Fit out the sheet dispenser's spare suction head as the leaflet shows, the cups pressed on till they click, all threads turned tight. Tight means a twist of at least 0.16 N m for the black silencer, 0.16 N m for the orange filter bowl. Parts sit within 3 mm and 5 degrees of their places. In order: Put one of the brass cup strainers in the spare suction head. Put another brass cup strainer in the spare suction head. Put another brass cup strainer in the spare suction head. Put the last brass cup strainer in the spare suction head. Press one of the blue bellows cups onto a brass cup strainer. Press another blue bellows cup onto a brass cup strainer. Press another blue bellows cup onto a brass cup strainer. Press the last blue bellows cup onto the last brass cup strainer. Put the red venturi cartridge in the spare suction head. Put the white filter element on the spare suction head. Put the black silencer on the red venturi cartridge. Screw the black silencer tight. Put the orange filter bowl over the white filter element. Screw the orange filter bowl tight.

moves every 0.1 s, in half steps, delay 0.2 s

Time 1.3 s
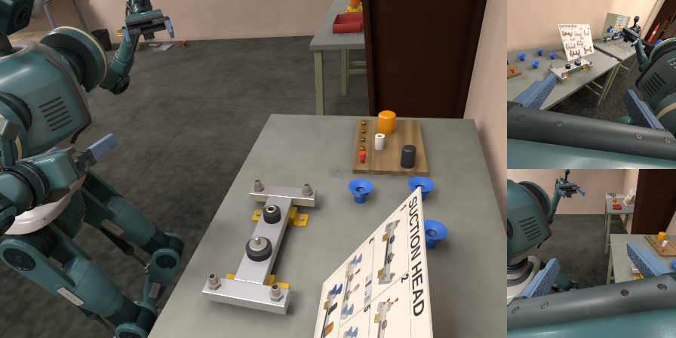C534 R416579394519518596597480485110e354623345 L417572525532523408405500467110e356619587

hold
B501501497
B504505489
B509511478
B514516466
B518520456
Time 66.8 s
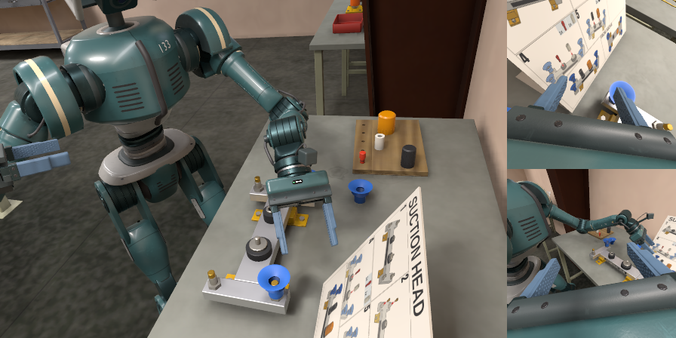C534 R407579392581518555558480421110e329623401 L510627369508562422401500489077e509620482

L597542552500492500500
L592546550499490502500
L586546547499490502500e509512543
L565534536500494500500
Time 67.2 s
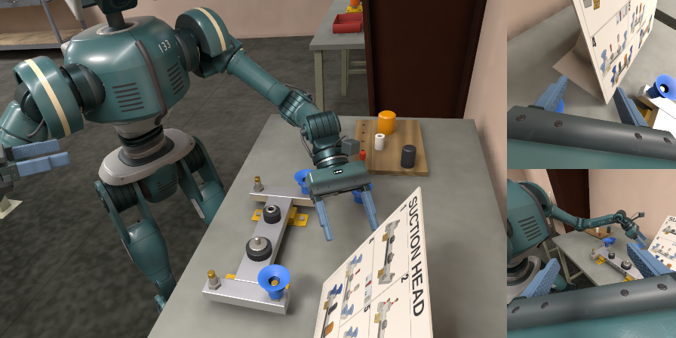C534 R407579392581518555558480421110e329623401 L530633380514561422401500483077e515622494

L544524524501496498500
L521512512
L506504505500498500500
hold
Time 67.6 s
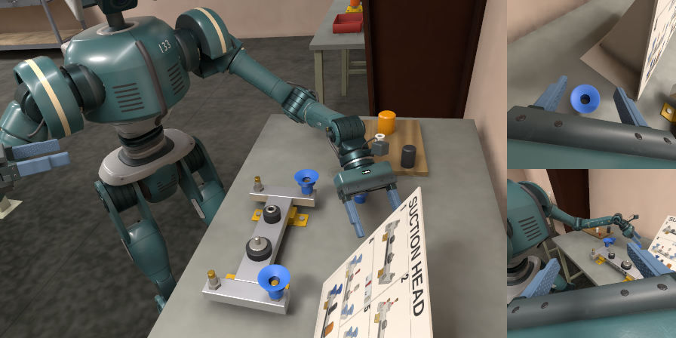C534 R407579392581518555558480421110e329623401 L545641388517561423402500478077e517623501

L500500500
L501504498
L499520493
L497536488
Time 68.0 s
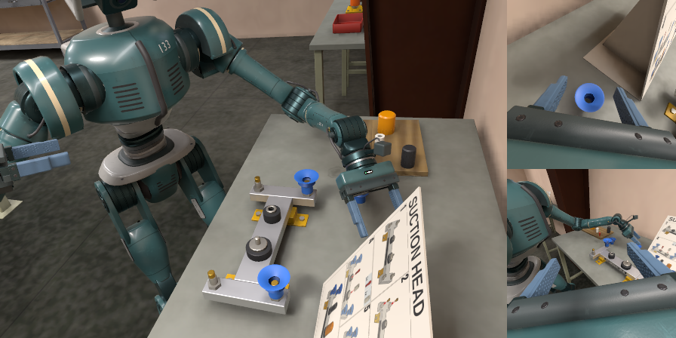C534 R407579392581518555558480421110e329623401 L546641389518561423403500477077e517623502

L497544488
L498542490
L498532495
L498522499
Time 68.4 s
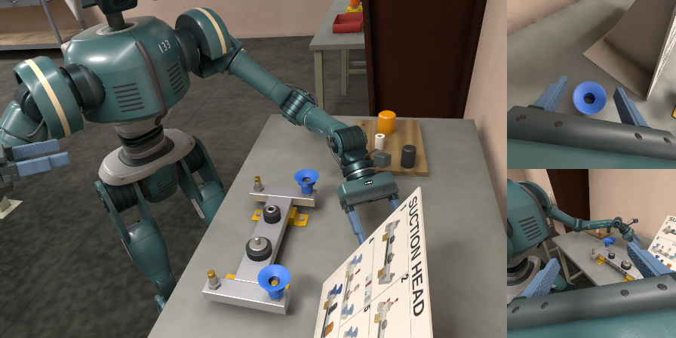C534 R407579392581518555558480421110e329623401 L546648387518561423403500477077e515625500

L500510500
L500504500
hold
L500500500500500500470
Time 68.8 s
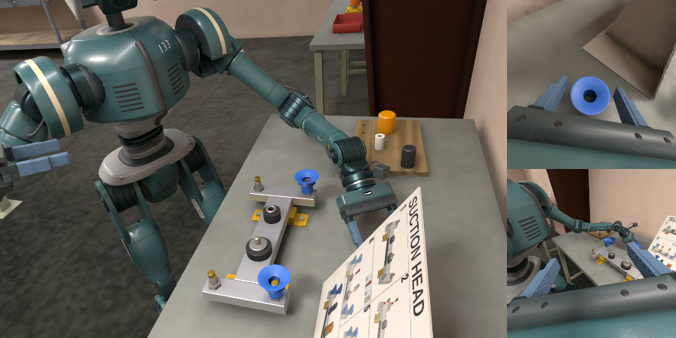C534 R407579392581518555558480421110e329623401 L545653386518561423403500477077e514626500

hold
hold
hold
hold
